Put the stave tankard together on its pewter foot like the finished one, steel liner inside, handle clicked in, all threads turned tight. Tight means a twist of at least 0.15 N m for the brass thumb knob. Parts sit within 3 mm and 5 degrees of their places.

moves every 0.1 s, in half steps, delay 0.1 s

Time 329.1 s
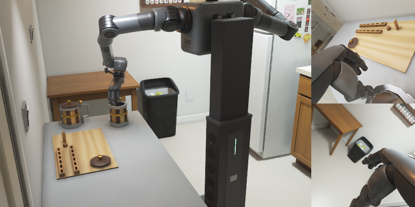C520 R631568800500600500451500587096t517487622i529606623m506607625r482607621e681571715 L435658678500600500517500599036t517479623i526427625m506427624r487460567e442549642

L491520384500482500500
L491520384500482500500
L491520382500484500500
L491520382500486498500
L489520385500486498500
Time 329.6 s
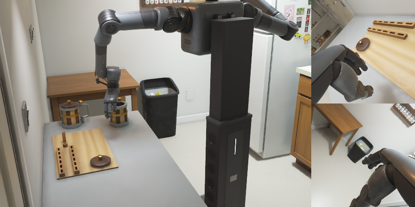C520 R631568800500600500451500587096t517487622i529606623m506607625r482607621e681571715 L433664645500600501501499600036t517479623i526427625m506427624r487460567e446542628

L491520384500488500500
L491520384500490500500
L491518384500490500500
L491518384500490500500
L491520384500492500500
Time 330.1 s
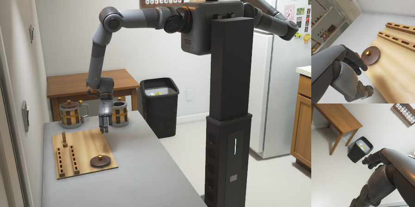C520 R631568800500600500451500587096t517487622i529606623m506607625r482607621e681571715 L430669613500600501490499600036t517479623i526427625m506427624r487460567e449539620

L491522386500492500500
L492526396498494500500
L494528410498494500500
L495528434e498532502
L498530460500498500500e498534504
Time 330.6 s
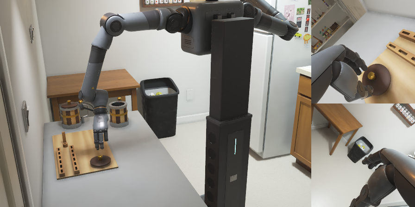C520 R631568800500600500451500587096t517487622i529606623m506607625r482607621e681570715 L427678586500600500484500599036t517479623i526427625m506427624r487460567e450546618

L498524484
L501510494
hold
hold
hold
L500516500
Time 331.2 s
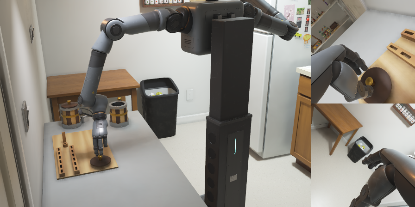C520 R631568800500600500451500587096t517487622i529606623m506607625r482607621e681570715 L427680585500600500484500599036t517479623i526427625m506427624r487460567e450549618

L500532500500500502500t500497500i500504500m500503500
L502534500i500502500m500501500
L500526500t500493499i500504499m500503499r500500498
L500514500t500501500i500501500m500500501r500500499
Lt500497500i500503500m500502500
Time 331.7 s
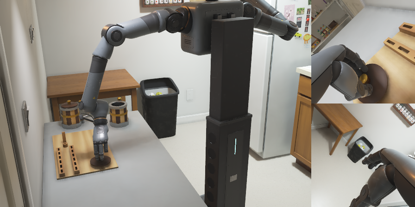C520 R631568800500600500451500587096t517487622i529606623m506607625r482607621e681570715 L427687585499600500484500599028t517475623i526431624m506430624r487460566e450556619

Lt500501500i500500501r500500501
Lt500497500i500501500
Lt500493499i500504499m500504499r500500499
Lt500497500i499507499m500505500r500500501
Lt500497501i500505500
Lt500499501i500504501m500504501r500500501
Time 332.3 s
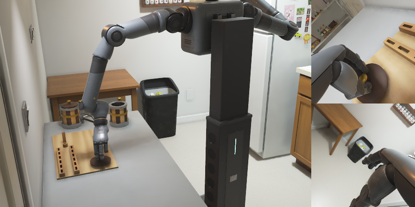C520 R631568800500600500451500587096t517487622i529606623m506607625r482607621e681570715 L427687585499600500484500599019t517471623i525437624m506435624r487460567e450556619

Lt500497500i500504500m500504500
Lt500495500i499506500m500505500
Lt500497499i500502499m500501499
Lt500492498i500503499m500502499r500500498
Lt501487496i500505498m500504498r500500497
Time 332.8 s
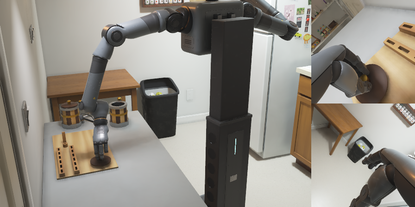C520 R631568800500600500451500587096t517487622i529606623m506607625r482607621e681570715 L427687585499600500484500599016t517470624i525439625m506437625r487460567e450556619

Lt501486496i499507498m500506498
Lm500507497r500500497
Li499507498r500500497
hold
Lt502487496m500506498r500500497
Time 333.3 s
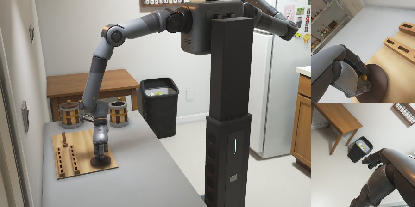C520 R631568800500600500451500587096t517487622i529606623m506607625r482607621e681570715 L427687585499600500484500599014t517469623i525440625m506438624r487460562e450556619

L500496500
L500478502
L501458512500498500500r500499497
L502448540500494500500
L506448574500490500500
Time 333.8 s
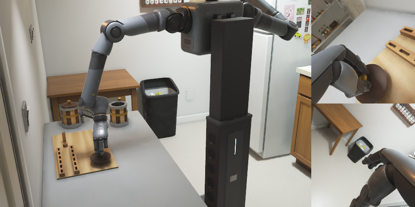C520 R631568800500600500451500587096t517487622i529606623m506607625r482607621e681570715 L428680588499600500482500598013t517468623i525440625m506437625r487459558e449548619

L509454600500488498500
L509460616500486498500r500499499
L510462622500486500500
L509464620500486500500
L509466620500486498500
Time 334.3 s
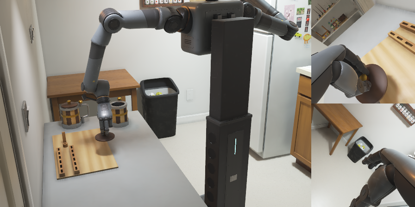C520 R631568800500600500451500587096t517487622i529606623m506607625r482607621e681570715 L430668619499600500470500595013t517468623i525440625m506437625r486458556e448540622

L509466620500488498500
L510466622502490500500
L510466622502490500500
L512466621500490500500
L509466620500492500500
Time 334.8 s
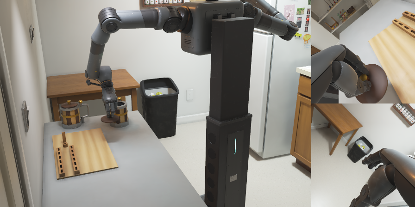C520 R631568800500600500451500587096t517487622i529606623m506607625r482607621e681570715 L434658653499600500460499592013t517468623i525440625m506437625r486458556e445542629

L509466620500492500500e485518550
L509466620500494500500e486520556
L510466622500494500500e489524560
L509470618500494500500e491526565
L508476608500496500500
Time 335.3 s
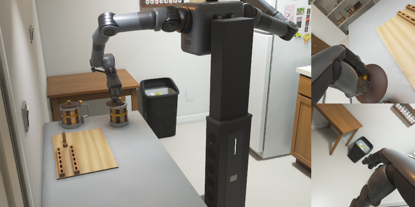C520 R631568800500600500451500587096t517487622i529606623m506607625r482607621e681571715 L436648689499600500454500589013t517468623i525440625m506437625r486458556e442548645

L508488592500496500500
L507506562
L504520532
L501516512502500500500
hold
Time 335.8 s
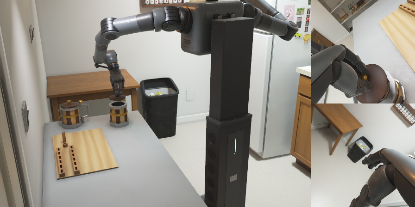C520 R631568800500600500451500587096t517487622i529606623m506607625r482607621e681571715 L438650701500600500452500588013t517468623i525440625m506437625r486458556e442554656

hold
hold
hold
hold
L498502500
L498506500
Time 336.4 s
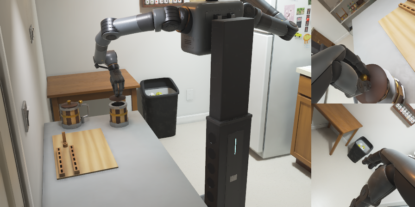C520 R631568800500600500451500587096t517487622i529606623m506607625r482607621e681571715 L438650701500600500452500588013t517468623i525440625m506437625r486458556e442554656

L500510500
L502510500498500500500
L502510500
L500510500
L500510498
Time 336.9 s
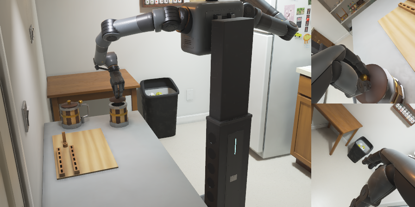C520 R631568800500600500451500587096t517487622i529606623m506607625r482607621e681571715 L438653701500600499452500588013t517468623i525440625m506437625r486458556e443556657

L500510498
L500510500498500500500
L500510500
L500510500
L502510500
